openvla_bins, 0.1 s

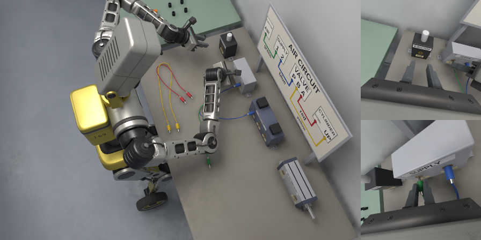R 231 -219 1514, 45 -16 88, 31 95 1, 14. L 112 -367 1498, 75 2 66, 32 86 -39, 30. Base. Camera 1364, -4 -40 -91

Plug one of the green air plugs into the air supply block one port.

128 128 128 128 128 128 0 128 128 128 128 128 128 69 128 128 128
